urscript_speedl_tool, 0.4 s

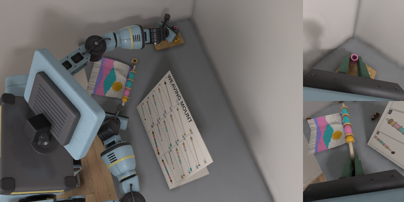R -100 1396 604, 18 71 68, 97 -1 -24, 10. L 173 1402 1100, 55 57 61, 73 2 -69, 23. Base. Camera 1440, 3 90 43, 100 -3 0

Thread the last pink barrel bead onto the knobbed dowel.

speedl(in_tool([0.000, 0.000, 0.000, 0.00, 0.00, 0.00]), a=5) # right
rq_move(255) # right
speedl(in_tool([0.040, -0.002, -0.061, -0.03, -0.13, -0.06]), a=5) # left
rq_move(254) # left
set_base([0.000, 0.000, 0.000])
